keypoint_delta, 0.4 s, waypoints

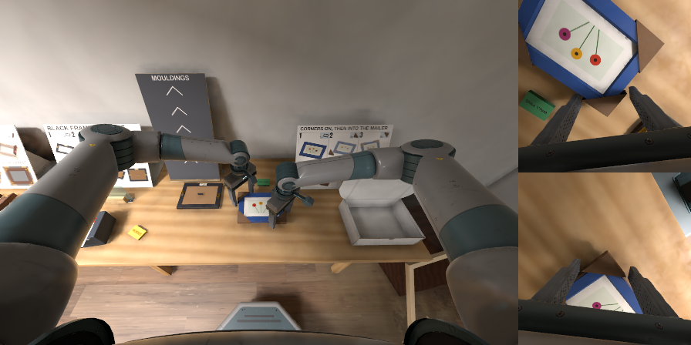R 86 670 353, 0 100 0, -70 0 -71, 88. L -71 669 453, 0 100 0, -70 0 -71, 88. Base. Head 0 48. Camera 713, 0 75 67, 100 0 0

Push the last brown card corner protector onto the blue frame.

R511499490500500500500499500 L490500509498501502498500502 B500500500 E497498
